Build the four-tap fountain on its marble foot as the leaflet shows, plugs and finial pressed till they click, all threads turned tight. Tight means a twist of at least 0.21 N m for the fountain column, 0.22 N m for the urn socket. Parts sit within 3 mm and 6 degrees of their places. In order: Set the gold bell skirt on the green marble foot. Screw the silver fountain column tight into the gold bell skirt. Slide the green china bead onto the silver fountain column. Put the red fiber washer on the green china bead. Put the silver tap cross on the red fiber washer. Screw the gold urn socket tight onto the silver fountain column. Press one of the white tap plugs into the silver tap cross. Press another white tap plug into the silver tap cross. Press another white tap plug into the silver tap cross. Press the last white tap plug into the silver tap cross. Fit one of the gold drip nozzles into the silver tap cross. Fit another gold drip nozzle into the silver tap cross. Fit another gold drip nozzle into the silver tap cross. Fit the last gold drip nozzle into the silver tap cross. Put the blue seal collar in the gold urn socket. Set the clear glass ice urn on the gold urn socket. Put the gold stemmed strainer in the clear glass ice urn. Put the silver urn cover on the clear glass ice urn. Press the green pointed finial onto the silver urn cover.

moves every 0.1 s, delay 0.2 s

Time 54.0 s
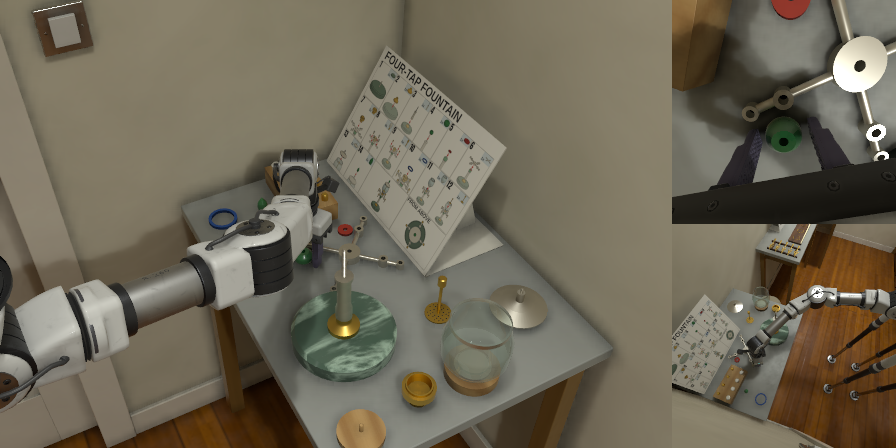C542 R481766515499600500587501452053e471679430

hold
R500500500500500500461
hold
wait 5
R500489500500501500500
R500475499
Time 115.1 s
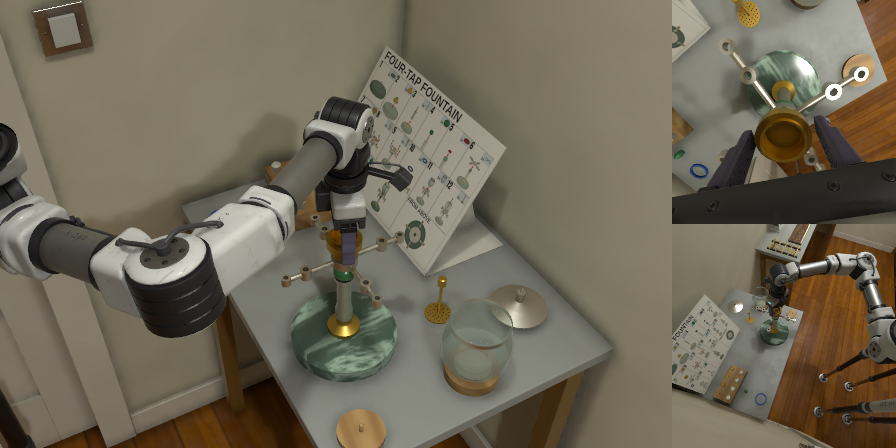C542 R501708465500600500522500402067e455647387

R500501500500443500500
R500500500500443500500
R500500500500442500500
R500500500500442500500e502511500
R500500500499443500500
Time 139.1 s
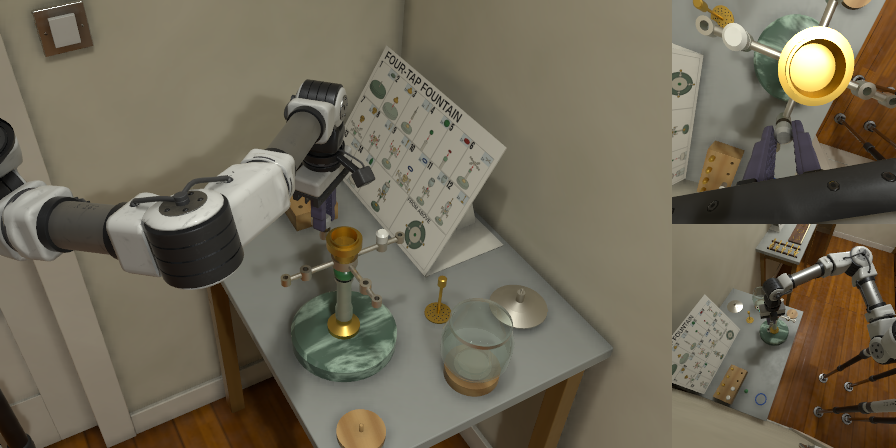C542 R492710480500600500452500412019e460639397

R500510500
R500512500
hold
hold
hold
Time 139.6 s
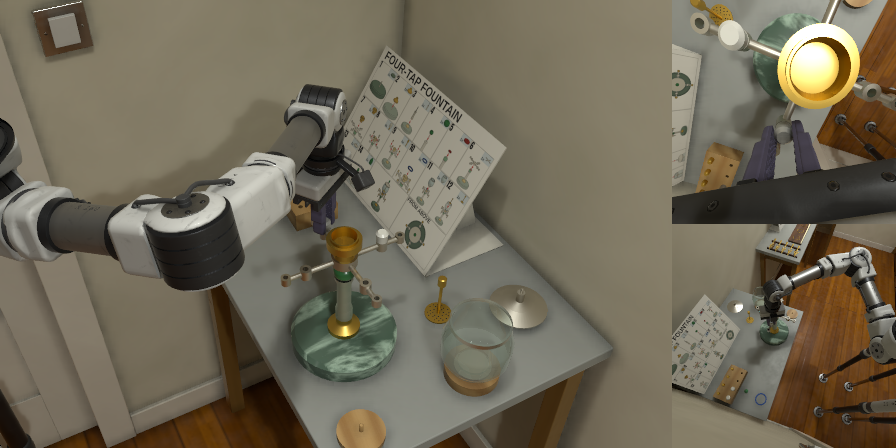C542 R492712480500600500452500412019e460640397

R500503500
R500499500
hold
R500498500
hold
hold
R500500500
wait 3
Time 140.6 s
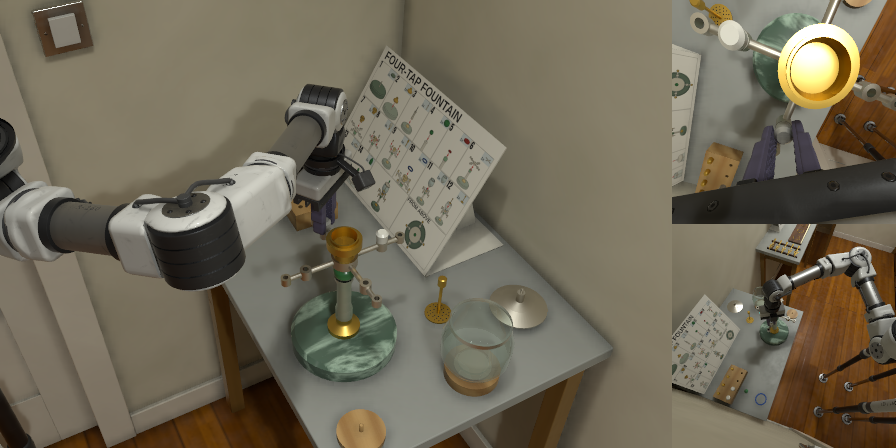C542 R492712480500600500452500412019e460640397

R500500500500500500514
hold
hold
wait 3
R500495500
R499482501
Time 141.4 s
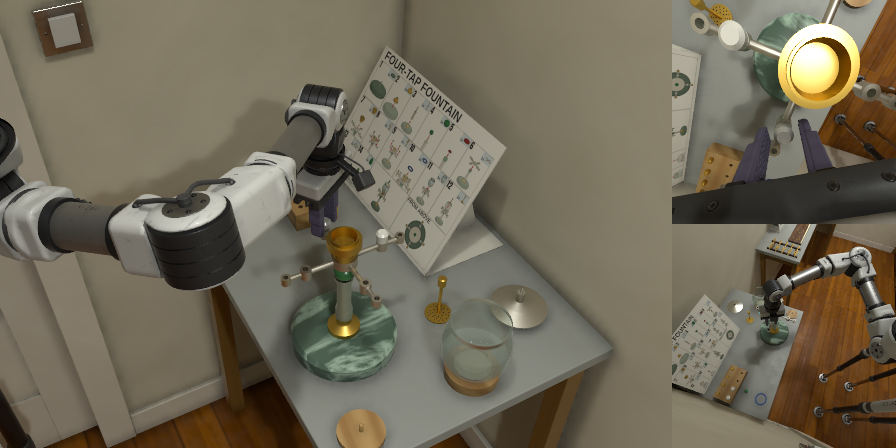C542 R492712480500600500452500412033e460640397

R498476507500500500503
R494483522
R490496537
R487512549
R485523554
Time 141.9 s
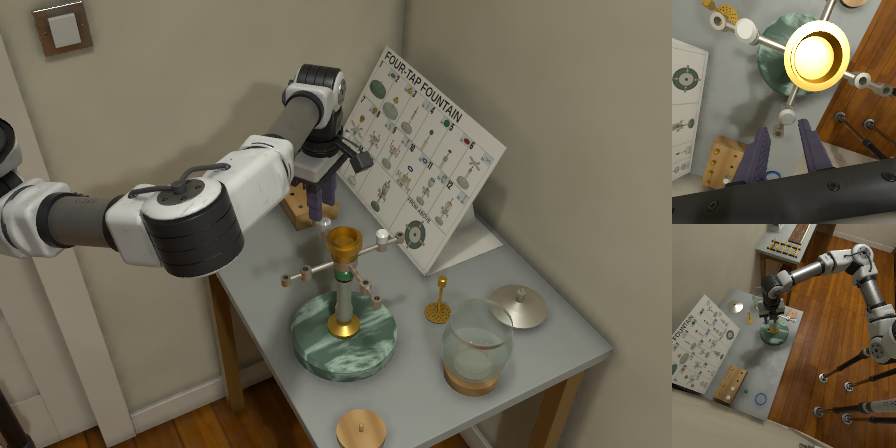C542 R491704485500600500452500412033e460636400

R485527556
R485528555
R485529555
R485529555
R485529555
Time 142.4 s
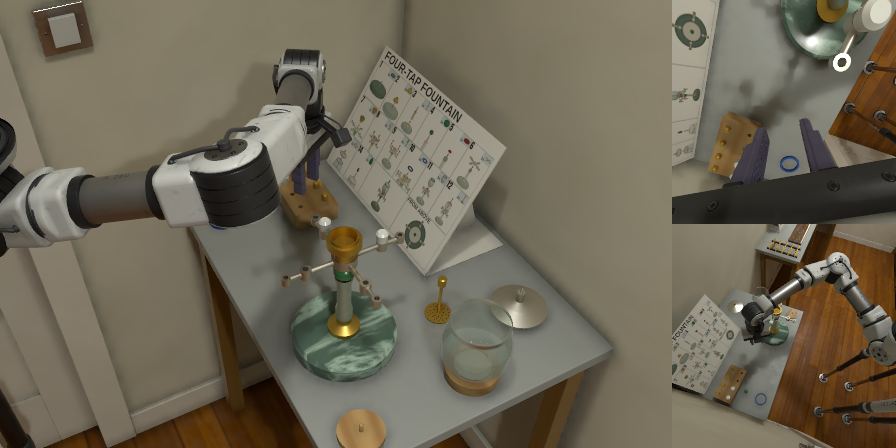C542 R483715513499600499452499412036e469641425

R485529555
R485529554
R486529554
R486528554
R487528548
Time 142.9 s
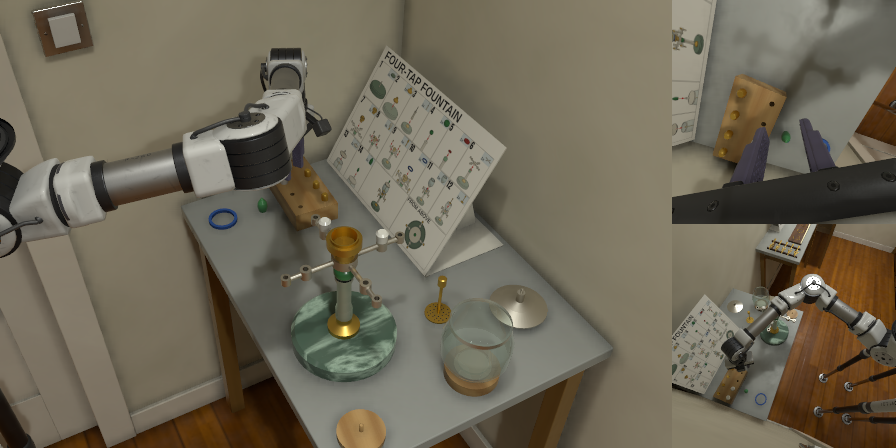C542 R475731542499600499452499412036e470652455

R490528535501500499500
R495523520
R499512508
hold
hold
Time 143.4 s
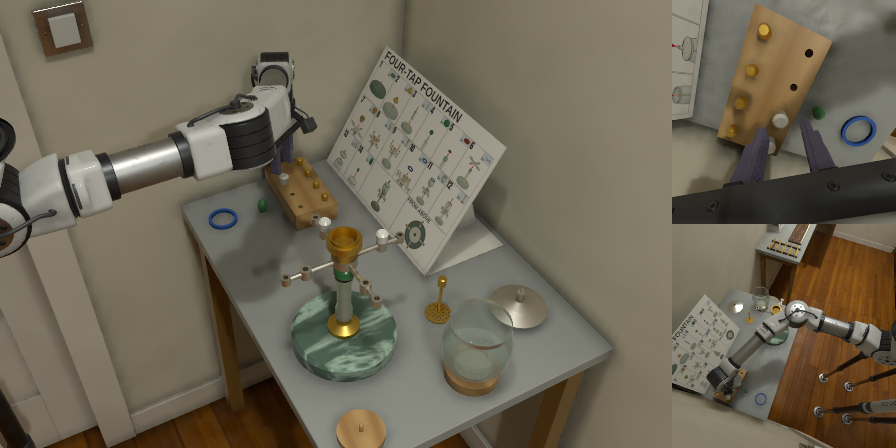C542 R469745564500600500452499412036e463663477

hold
hold
R501509500
R501519500
R500522500
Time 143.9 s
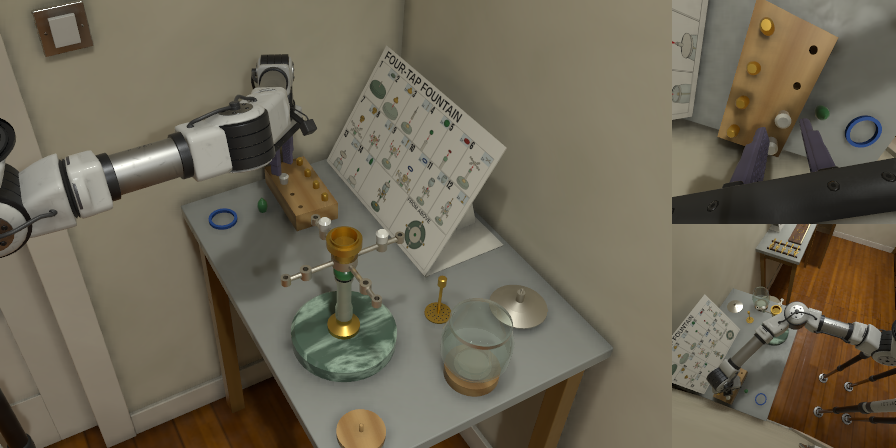C542 R469746564500600500452500412036e463664477

R500518500
R500510500
hold
hold
hold
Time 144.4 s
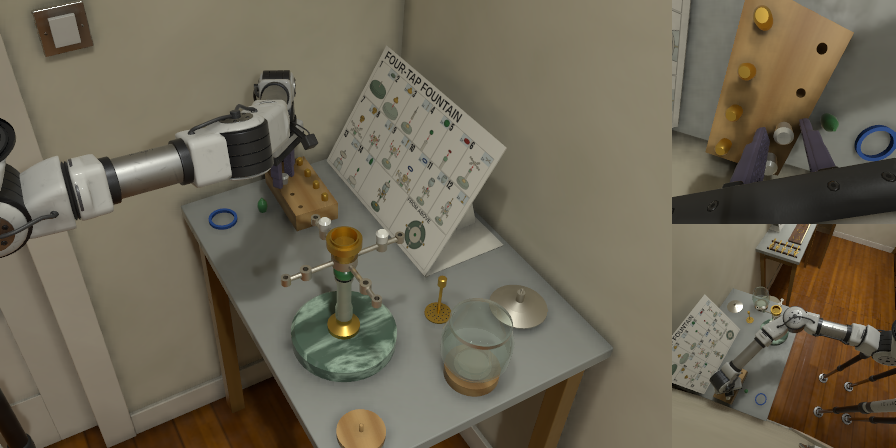C542 R469755564500600500452500412036e462668479

R500500500500500500464
hold
hold
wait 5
R500490500
R500480499
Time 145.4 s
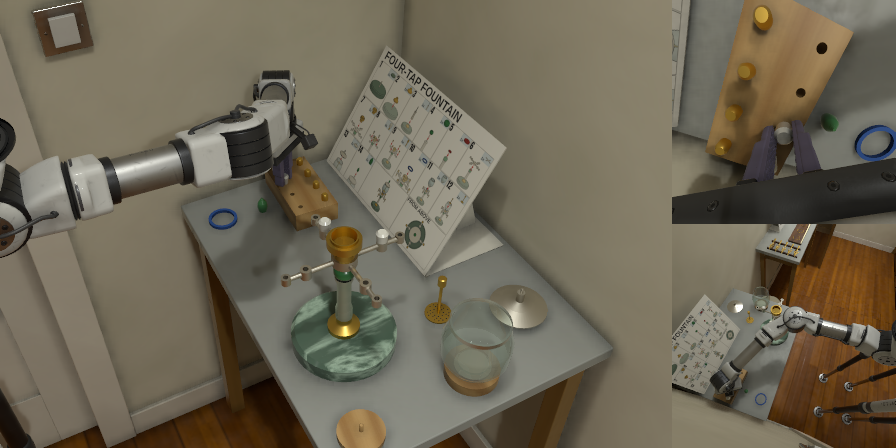C542 R469755564500600500452500412019e462669479

R501475491
R502475479500499500500e512487474
R505476464
R506477453500499501500
R507478446500498501500
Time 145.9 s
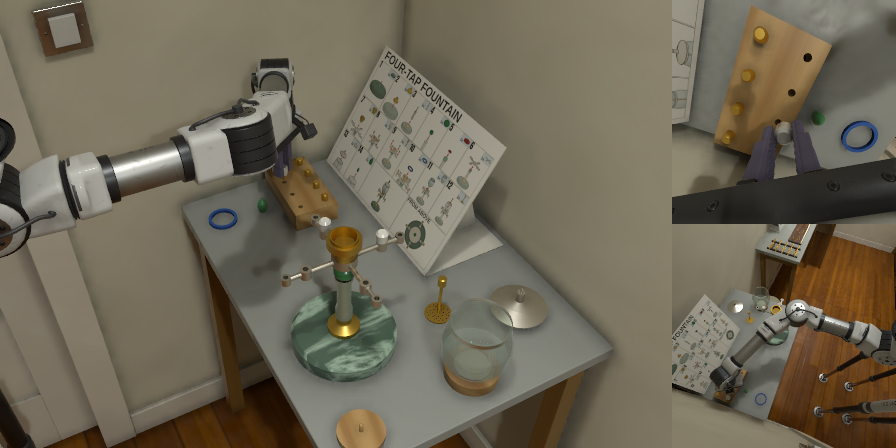C542 R469745560500600501452501412019e465663473

R506478444
R506478443499498500500
R506478443499497500500
R507478443
R507478443499498501500
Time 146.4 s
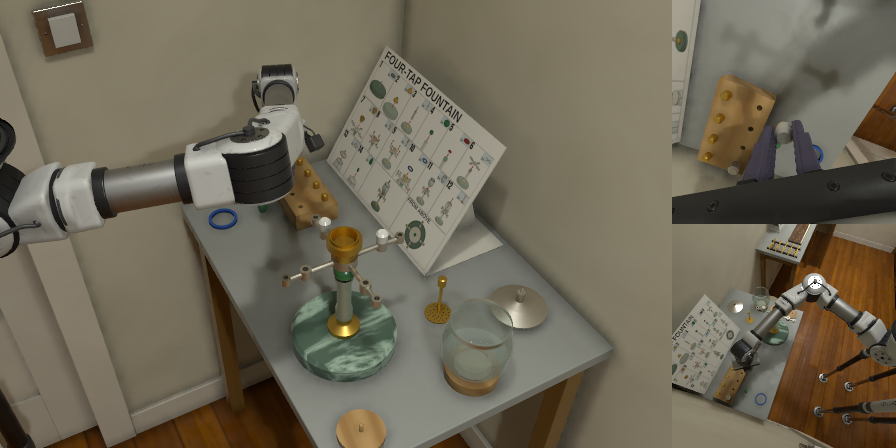C542 R473733532501600501455501411019e471652444

R506478443499497501500
R506478443
R507478443500498500500
R507478443500497501500
R507478443
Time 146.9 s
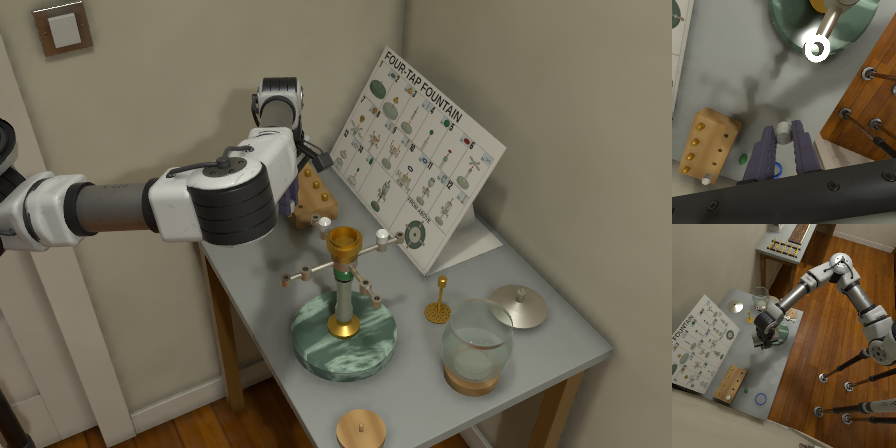C542 R476721501501600500459501409019e467642414

R506478443499498500500
R506479446499498500500
R505481451e470495462
R505485460
R503489470
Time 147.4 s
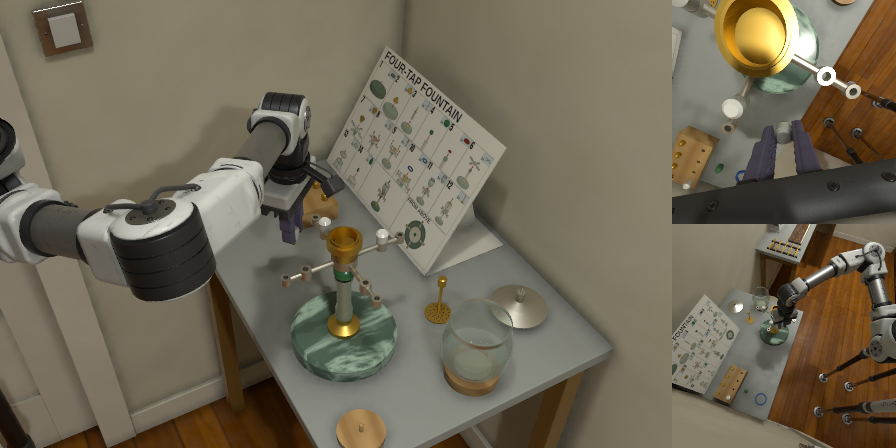C542 R480710471501600500463501407019e452635386

R502494484
R501498495500499500500
hold
hold
R507505498
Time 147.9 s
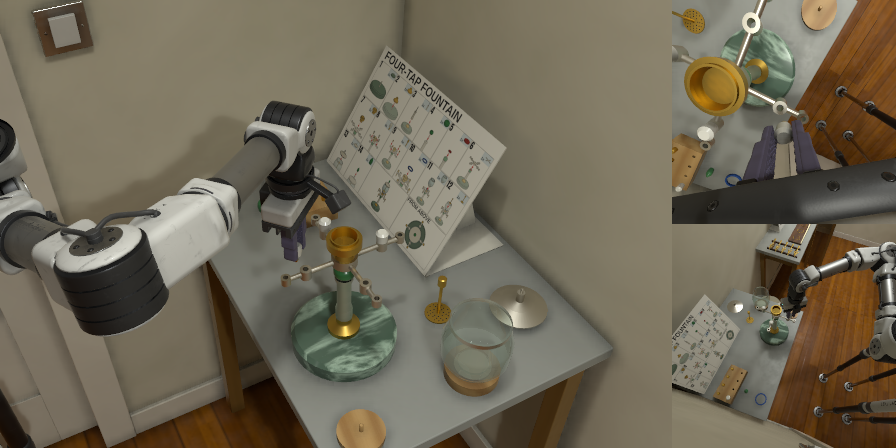C542 R481704458500600500464500407019e443634377

R513509496
R510511498
R504509499
R500505500
hold
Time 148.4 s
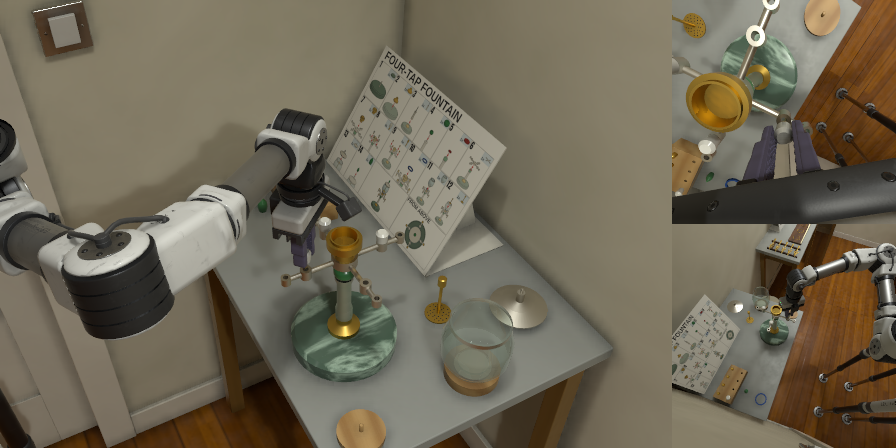C542 R485708457500600500464500407019e444636377

hold
hold
R500503500
R500505500
R500507500
R500508500
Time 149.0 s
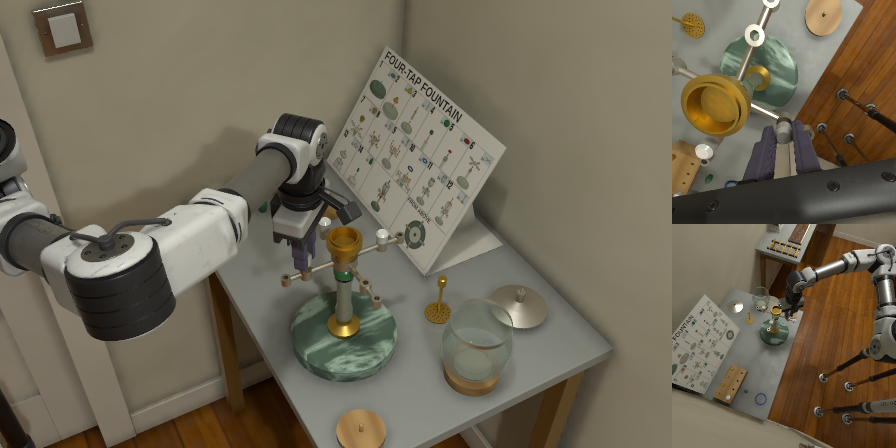C542 R485709457500600500464500407019e445636377

R500508500
R500508500
R500510500
R500512500
hold
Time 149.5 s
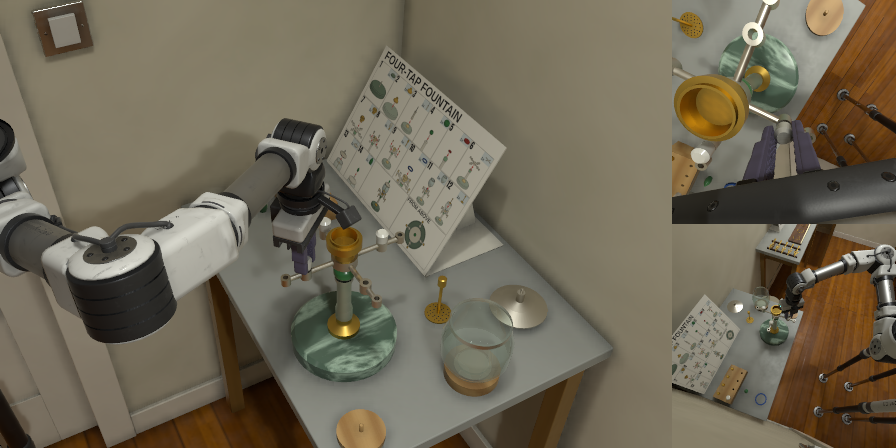C542 R485711457501600500464501407019e445637377

hold
hold
R500503500
R500499500
hold
R500498500
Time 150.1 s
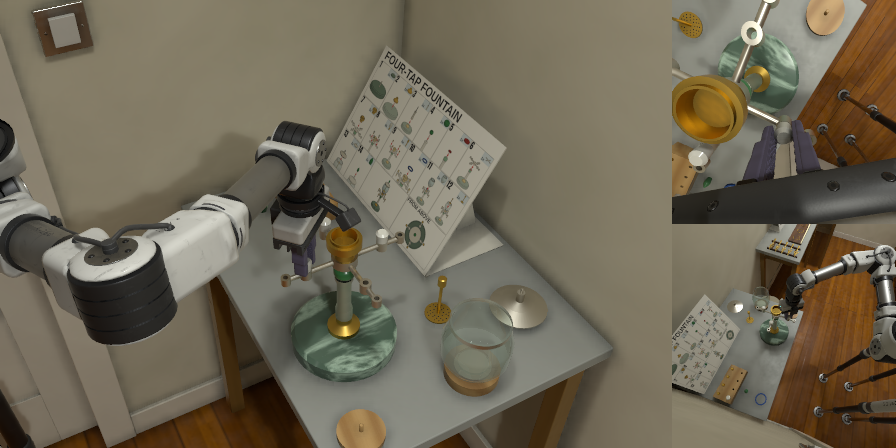C542 R485712457501600501464501407019e445638377

hold
hold
R500500500
hold
hold
hold
R500500500500500500514
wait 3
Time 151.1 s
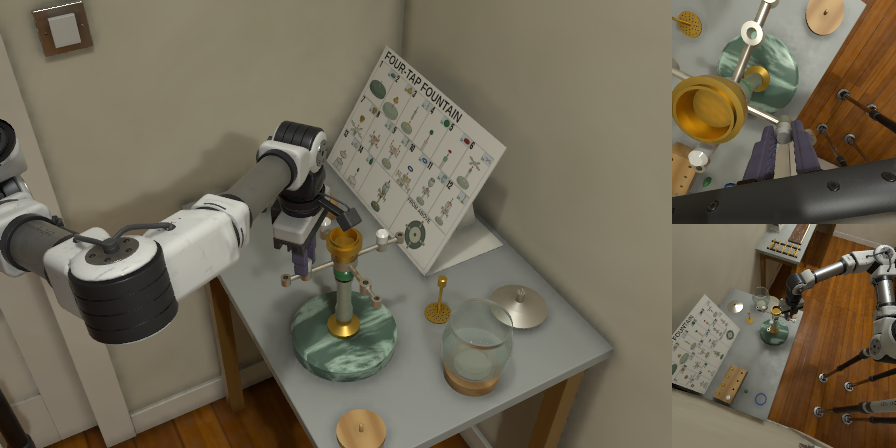C542 R485712457500600500464501407019e445638377

hold
hold
R500495500
R500482501499501500500
R499475508499502500503
R496480525500502501500
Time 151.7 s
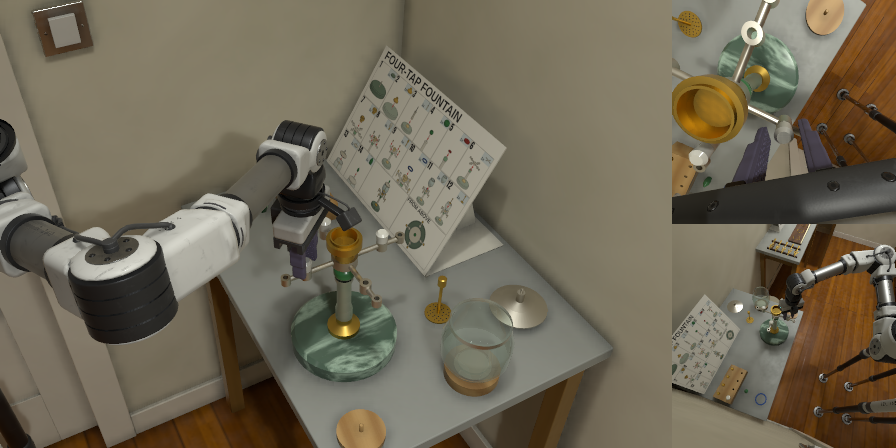C542 R485711457500600501464501407033e445637377

R493492542501503501500
R491507553501505501500
R490517558501507501500
R490521560501507502500
R490522560501508502500
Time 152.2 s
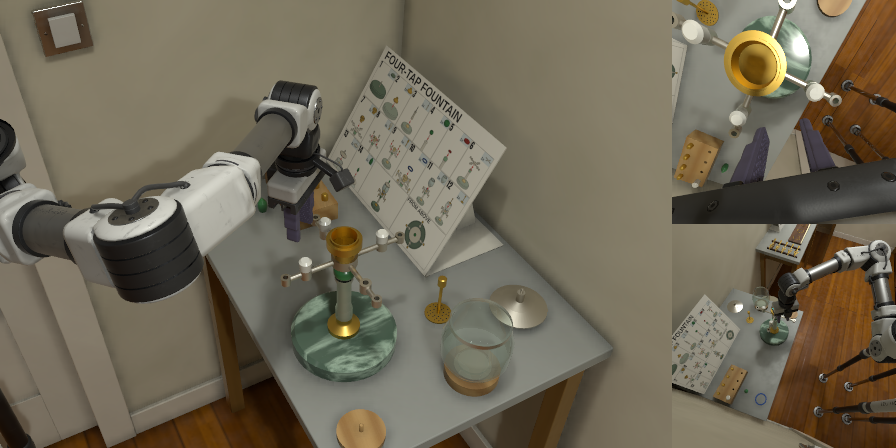C542 R482705473499600500458500409036e452633389

R490523560501508501500
R490523559501508501500
R490523559502509501500e517518551
R490523559502509501500e514522553
R490522560502509502500e510522554
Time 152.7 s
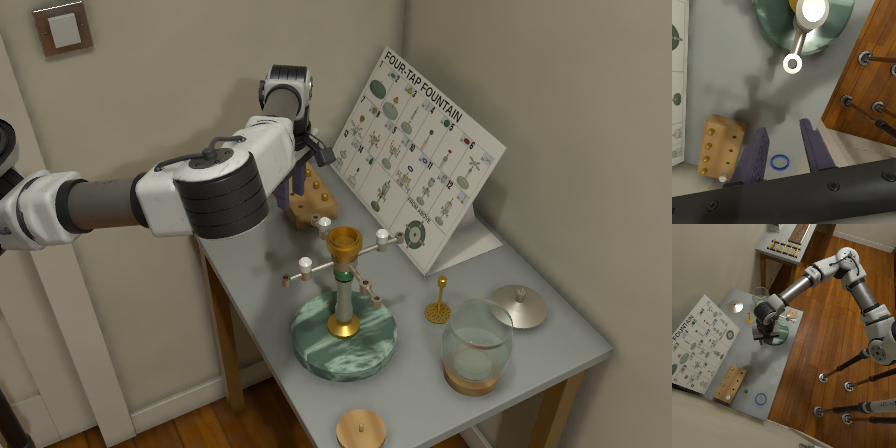C542 R477717505496600502446499416036e467638417

R490522560502509502500
R490523560502509501500
R490523559502508500500
R491522559502508500500
R491522559502508501500
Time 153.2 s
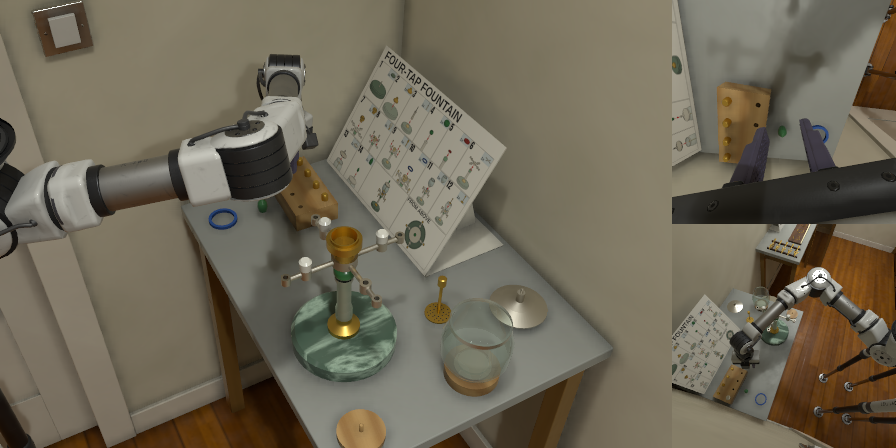C542 R471729537493600505432499427036e471649447

R491523558502507501500
R491523552502505500500
R492523540502504500500
R495519526
R499510511
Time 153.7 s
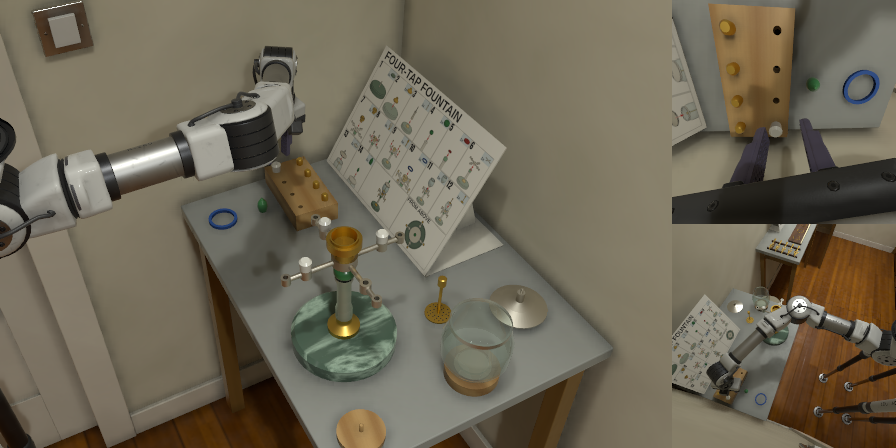C542 R465741568492599508423499436036e463661476

hold
hold
hold
R501509501
R501518501
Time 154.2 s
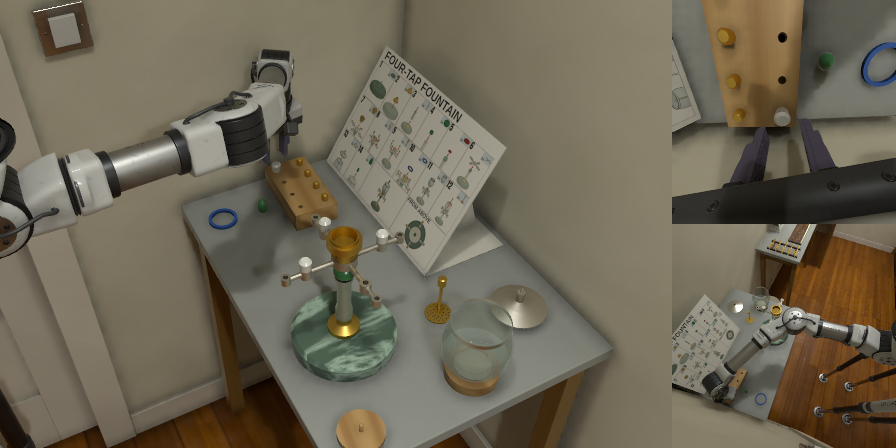C542 R464746575492599509422500437036e460665482

R500521501
R500517500
R500510500
R500504500
hold
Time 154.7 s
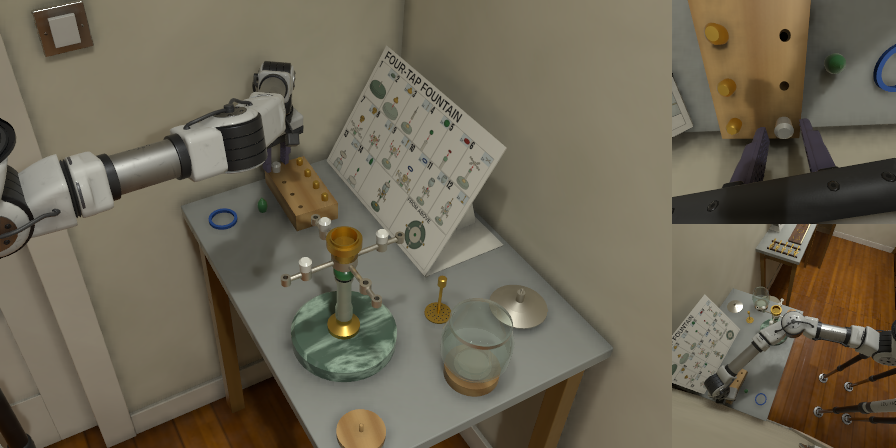C542 R464754575492599509422500437036e459669483

hold
R500499500500501500464
hold
R500500500
hold
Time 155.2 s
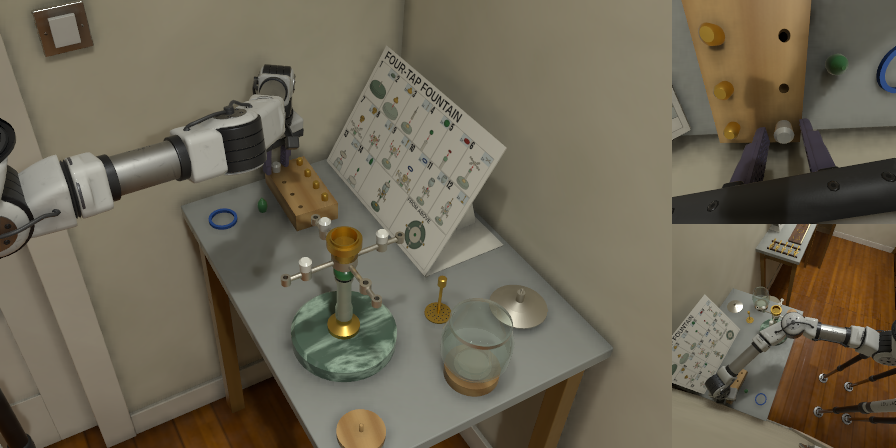C542 R464754575492599510422500438036e459670484

hold
hold
hold
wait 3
R500490500
R501481498
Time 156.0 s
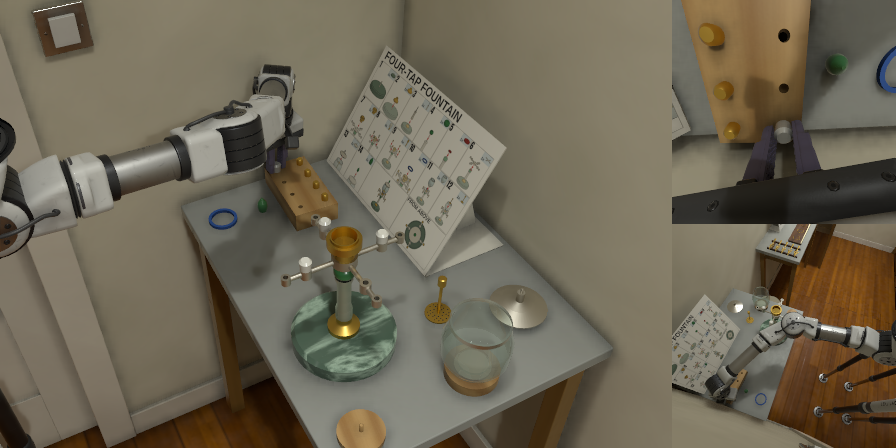C542 R464755575492599510421500438019e459670484

R504476491
R507477481
R512475468
R515473456
R517471448
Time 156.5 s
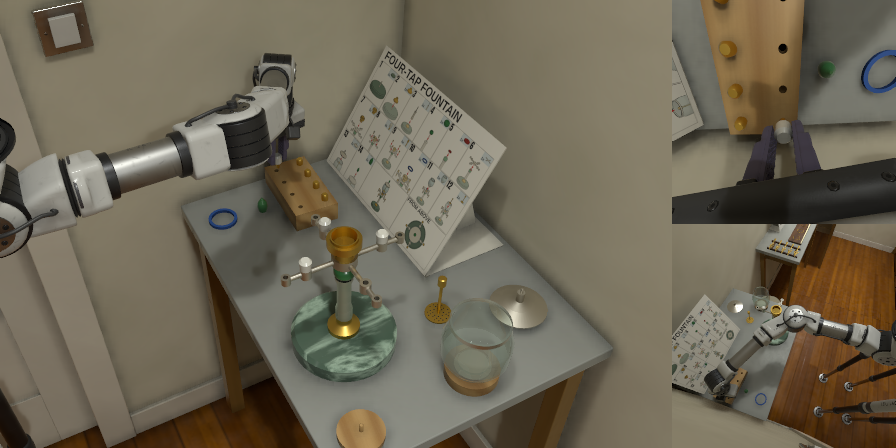C542 R466746571493599510421500438019e462664478

R519470444
R519470443
R519470443
R519470443
R519470443e497483445
